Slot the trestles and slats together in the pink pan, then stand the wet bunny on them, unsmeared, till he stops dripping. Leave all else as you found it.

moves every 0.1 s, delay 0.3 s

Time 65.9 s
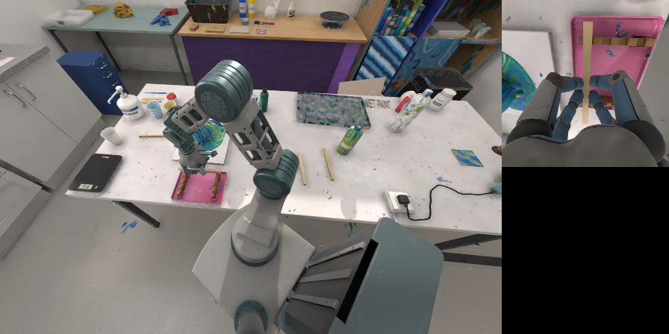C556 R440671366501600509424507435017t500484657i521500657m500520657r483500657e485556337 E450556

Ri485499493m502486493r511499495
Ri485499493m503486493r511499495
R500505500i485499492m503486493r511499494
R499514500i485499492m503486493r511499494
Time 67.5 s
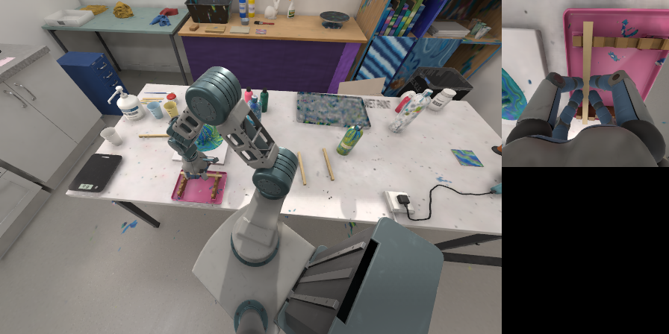C556 R439682365501600509424507435016t500484657i520500657m500520657r483500657e479560340 E450556

R500501500t500502499i496500498m501496498r503500499
Rt500499500i501500500m500501500r499500500
R500501500t500497500i503500500m500503500r497500500
Rt500495500i505500500m500505500r495500500
Rt500492500i506500500m500506500r494500500
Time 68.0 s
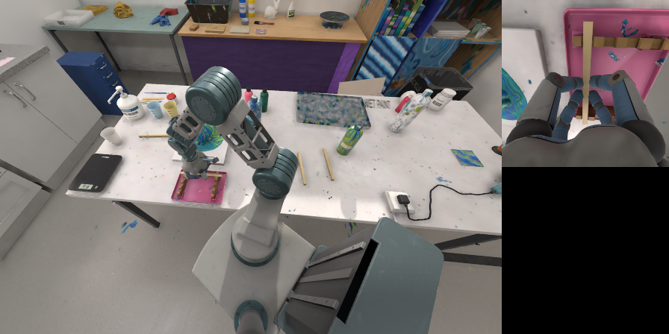C556 R439682365501600509424507435018t500483657i521500657m500520657r482500657e479560340 E450556

Rt500492500i506500500m500506500r493500500
Rt500496500i501500500m500501500r497500500
Ri498500500
Rt500501500
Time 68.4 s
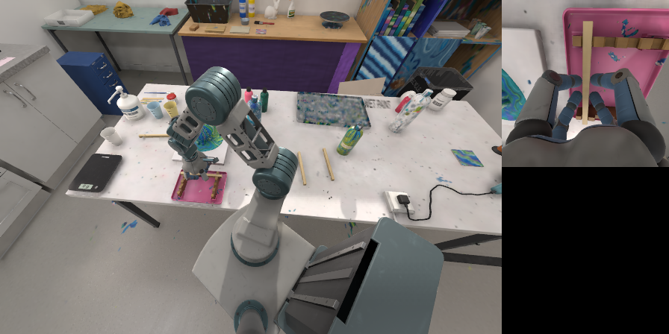C556 R439682365501600509425507435029t500477657i526500657m500525657r477500657e479560340 E450556

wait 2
R502485501
R506471504500502501500
R522469512502508506500
R539478521503514511500
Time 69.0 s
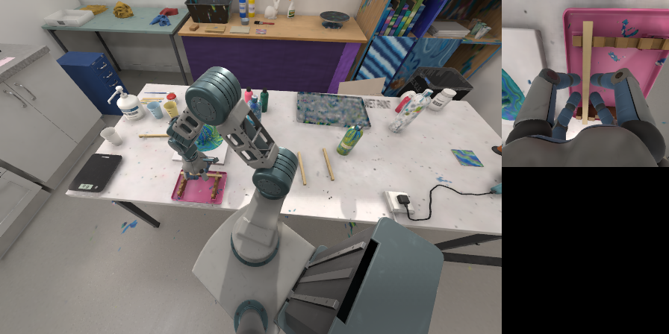C556 R439682365501600509425507435032t500475657i525500657m500526657r475500657e479560340 E450556

R552486526504518514500
R556491529505520514500
R556494528504520511500
R557496526503520508500
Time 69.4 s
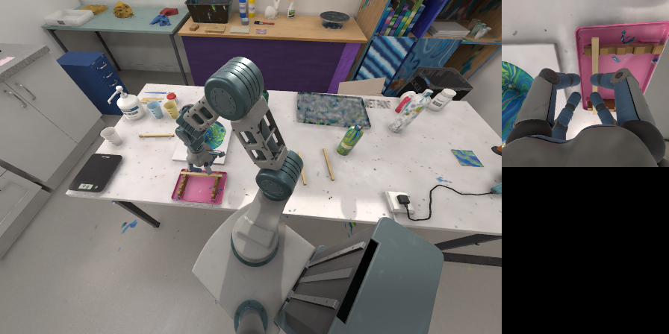C556 R448671370494599512418502443032t500475657i525500657m500525657r475500657e494553337 E450556

R559497522502520504500e534499491
R561497519500520502500e531501492
R562497515500521501500
R562498512500521500500
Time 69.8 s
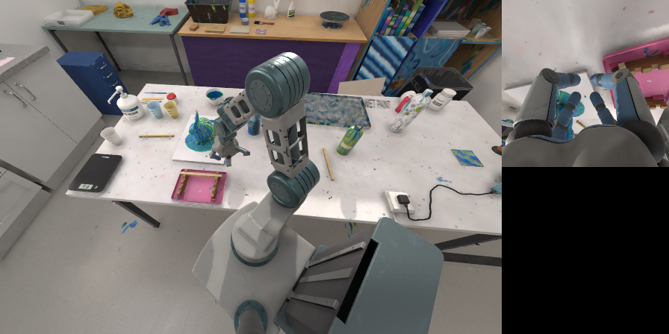C556 R471668382483596522405490469032t500475657i525500657m500525657r475500657e513550333 E450556

R562499507500520500500
R563499504500520500500
R563499499500521500500
R563498495500521500500
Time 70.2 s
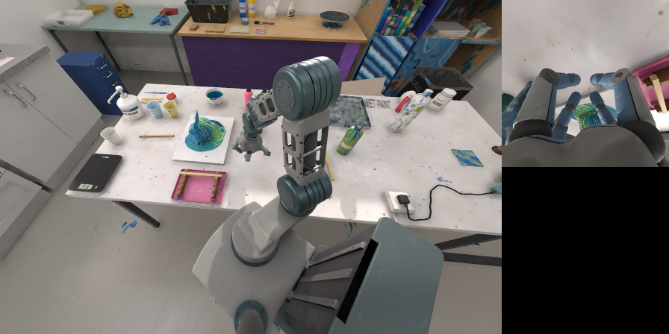C556 R497667388488596527401488498032t500475657i525500657m500525657r475500657e526549329 E450556

R562497492499521500500
R561497488497520499500
R560498485496520498500
R559498484496521497500
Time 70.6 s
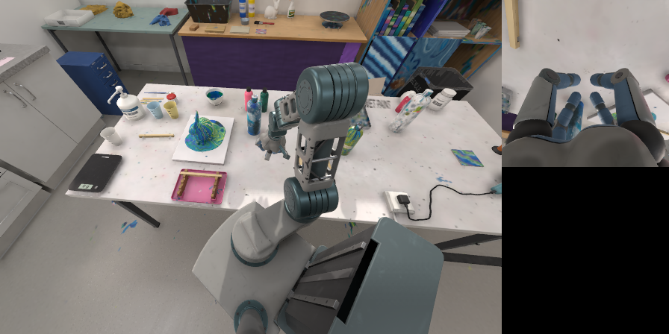C556 R524666388495595529405487528032t500475657i525500657m500525657r475500657e535549324 E450556

R552498485496518498500
R542498488497515499500e513502492
R529498492498510500500
R518499494499506500500
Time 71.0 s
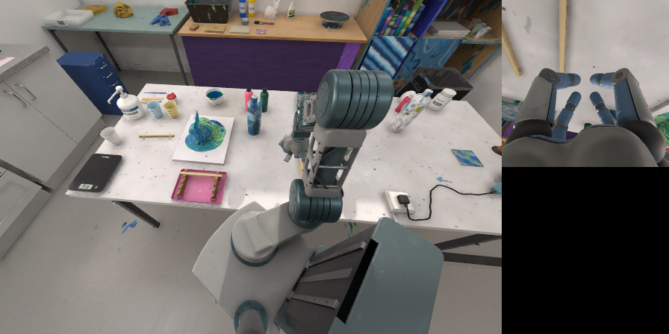C556 R550665382505597525417490555032t500475657i525500657m500525657r475500657e542548319 E450556

hold
R502500500
hold
hold
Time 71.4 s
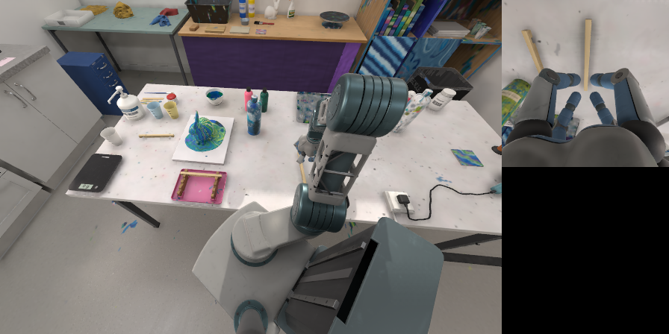C556 R564664378509598520427492568032t500475657i525500657m500525657r475500657e546549316 E450556

hold
R499514503496501499500t500494500i506500500m500506500r493500500
R498529505491502498500
R498537507488502497500
R498535506489501497500
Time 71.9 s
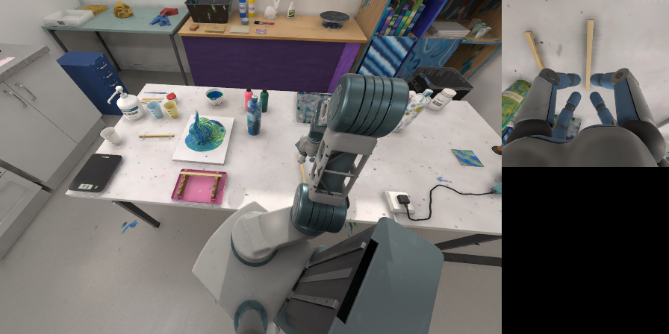C556 R564665378509597520428493568032t500475657i525500657m500525657r475500657e546549316 E450556

R499531503491501498500t500499500
R500527502494501498500
R500522501
R499516500
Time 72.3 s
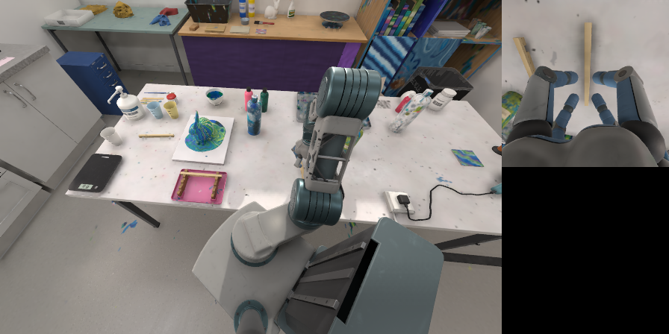C556 R564678380512599506429505570043t500469657i531500657m500531657r468500657e546555334 E450556

R499509500
hold
Ri501500501m500501501
hold
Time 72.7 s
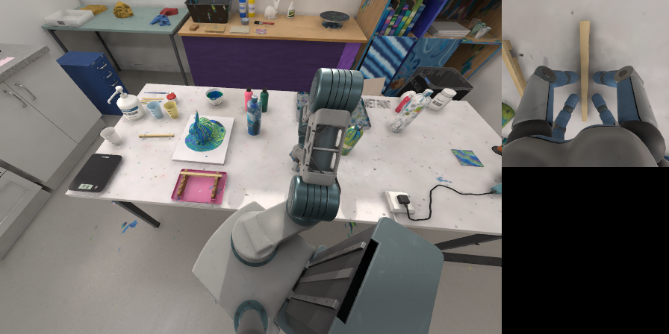C556 R564688380514599500430510570044t500469657i531500657m500531657r468500657e546561344 E450556

R500501500
Rt500505500i497500501m500496501r504500501
R501501500i496500500
R502501500500501500500t500505500i496500500m500496500
Rt500505500i495500500m500495500r505500500
Rt500505500i496500500m500495500r506500500
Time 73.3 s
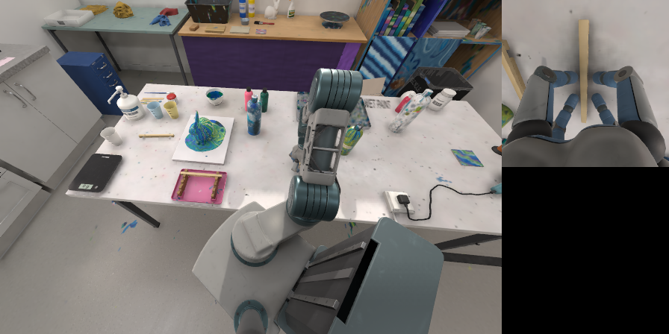C556 R563688380514599500430510570042t500469657i530500657m500530657r469500657e546561345 E450556

Rt500505500i496500500r506500499
Rt500505500i496500500m500495500r506500500
Rt500505500i496500500m500495500r505500500
Rt500505500i496500500m500495500r505500500
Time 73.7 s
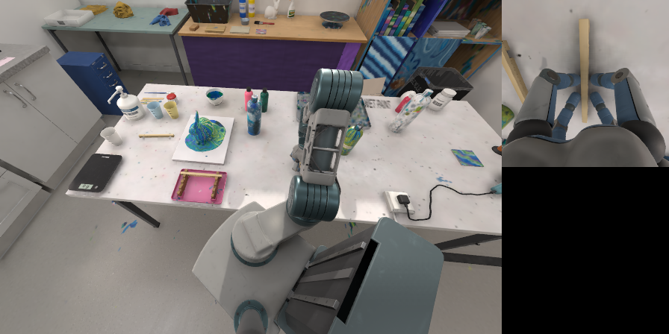C556 R564688380514599500430509571030t500476657i525500657m500525657r474500658e546562345 E450556

Rt500500499i495500500m500501500r505500500
Rt500503498i497500498m500496498r504500498
Rt500506497i492500496m500490496r509500496
R500495500t500510496i487500493m500484493r514500493
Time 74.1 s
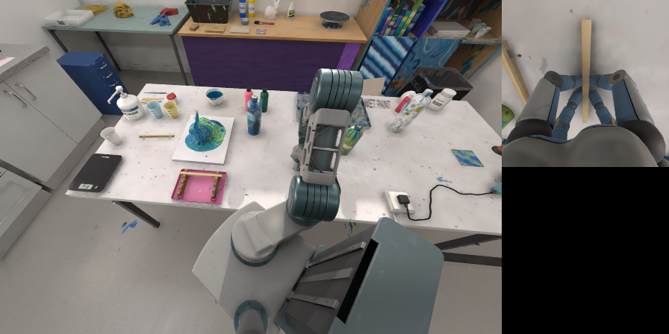C556 R564688380514599500430509571021t500481658i521500658m500521658r480500658e546562345 E450556

R500488500t500510495i485500492m500484492r514500492
R499482500t500509496i486500493
R499479500r513500493
R500480500
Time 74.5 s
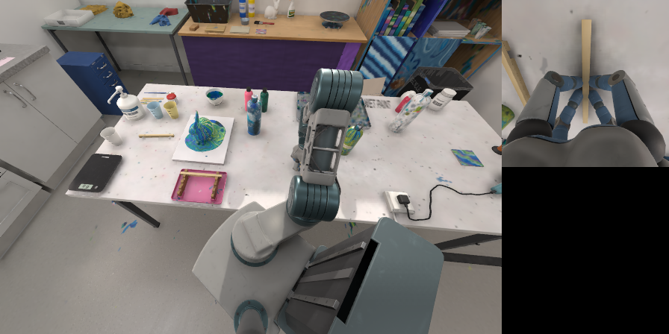C556 R564688380514599500430510571018t500482657i520500657m500519657r482500657e546561344 E450556

R500483500
R500490500
hold
hold
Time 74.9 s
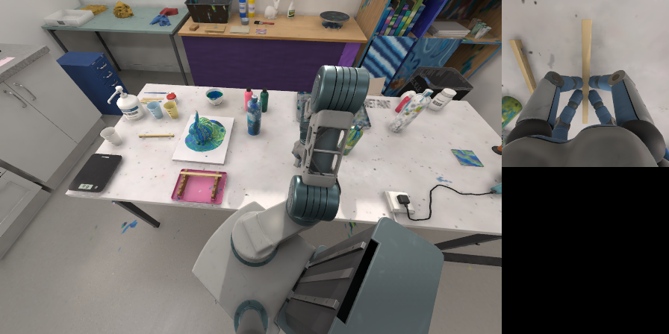C556 R564680380514599500430509571017t500483657i519500656m500519657r483500657e545557339 E450556

hold
R475494505506491502500
R450489509513482505500
R438486510516478506500e486488471
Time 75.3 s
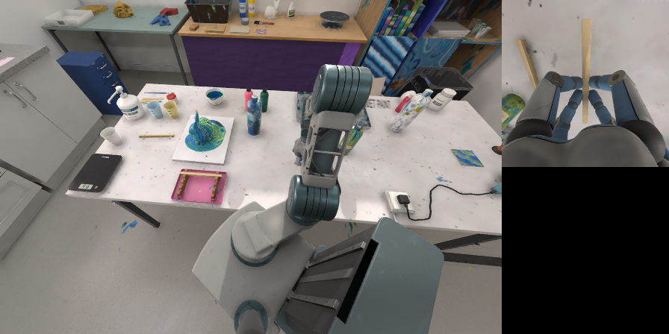C556 R564677380514599500430510571017t500483657i519500656m500519657r483500657e545556337 E450556

R439486510515478506500
R439487510511478506500
R437489508507479504500
R436491505504479502500
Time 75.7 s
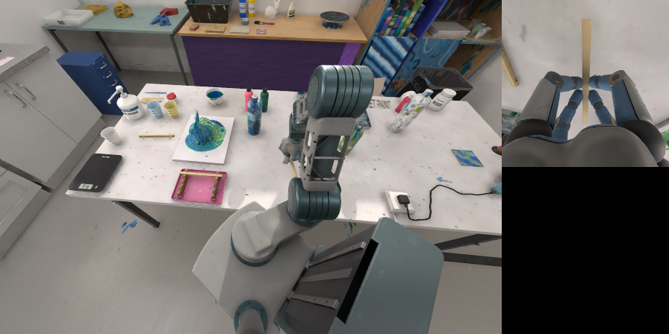C556 R544673385506598520415494552017t500483657i519500656m500519657r483500657e540552330 E450556

R436493501501479500500
R436495497500479500500
R436497494499480500500
R438498489499480500500
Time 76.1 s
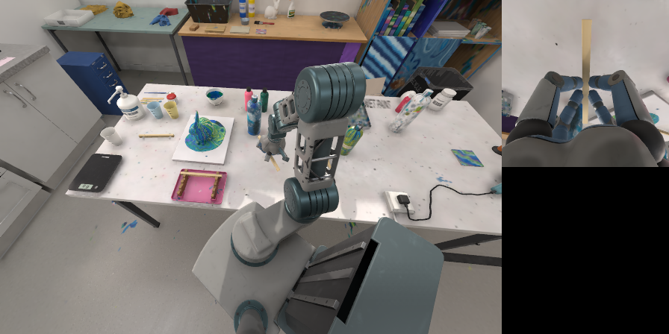C556 R517668388494596529404487523017t500483657i519500656m500519657r483500657e533549326 E450556

R438499485500479500500
R438499481500479500500
R440498478500479499500e477503503
R441497474498480496500e474502502
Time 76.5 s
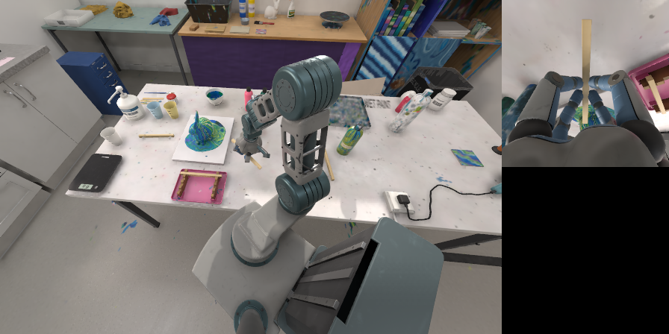C556 R491667385486596525401488494017t500483657i519500656m500519657r483500657e524549329 E450556

R443497471497480494500e469502505
R443498469496480490500e461504506
R446498468495481488500
R452500470496483488500t500508496m501485492
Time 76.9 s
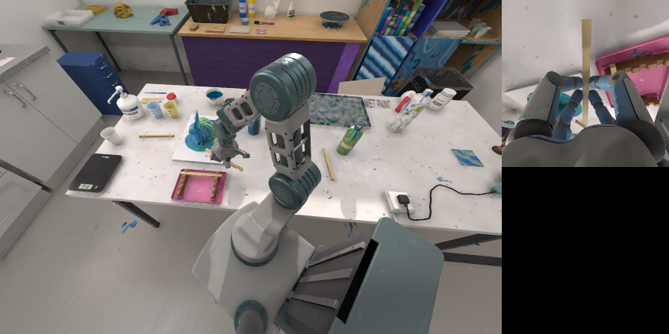C556 R465666375484597519407491465017t500483657i519500656m500519657r483500657e513549330 E450556

R459503474498485489500i486501493m501485492
R472508482499490492500i486501493m501485492
R485512490499495496500m501485493r512501494
R495511497m501485493r512501494
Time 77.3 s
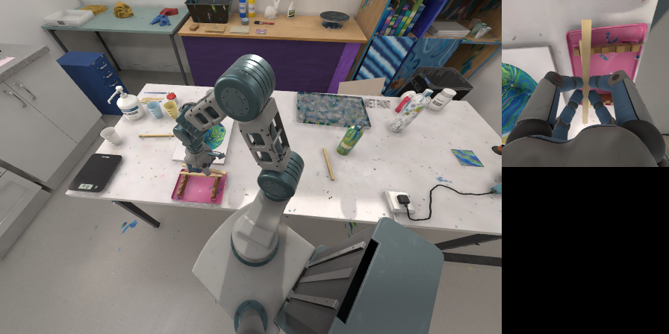C556 R444666362496599510419503441017t500483657i519500656m500519657r483500657e496551333 E450556

R498507500m502485493r512501494
R499503500m502485492r512501494
R500502500m502485492r512501494
Rm502485492r512501494
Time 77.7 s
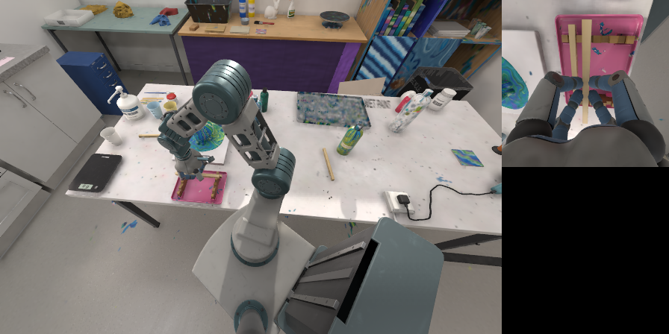C556 R438670358502600509424507436017t500483656i519500656m500519657r483500657e485554334 E450556

Ri486501493m502485492r512501494
Ri486501493m502485492r512501494
Ri486501493m502485492r512501494
Ri486501493m502485492r512501494
R501505500i486501493m502485492r512501494
R501514500501500501500t500507497i486501493m502485492r512501494
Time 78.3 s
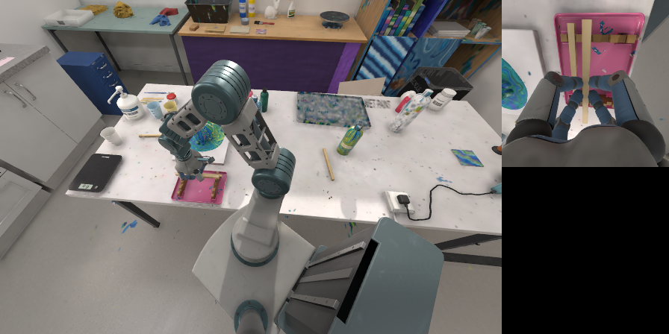C556 R438671358501600509424507436017t500483656i519500656m500519657r483500657e484554334 E450556

R501519500i486501493m502485492r512501494
R501517499i486501493m502485492r512501494
R500513499i486501493m502485492r512501494
R500510500i486501493m502485492r512501494
R500508500i486501493m502485492r512501494
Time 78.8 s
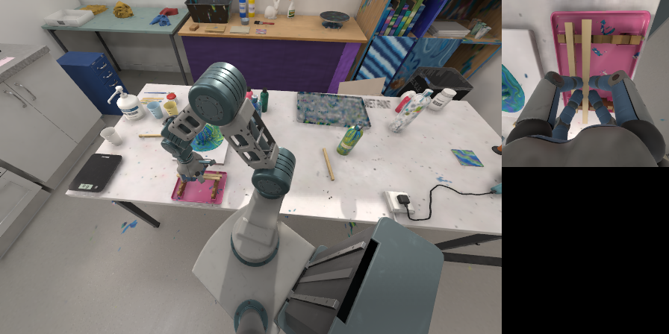C556 R438676358501600510423507436017t500483657i519500656m500519657r482500657e482556335 E450556

R500508500500499500500i486501493m502485492r512501494
R500506500i486501493m502485492r512501494
Ri486501493m502485492r512501494
Ri486501494m502485493r512501494
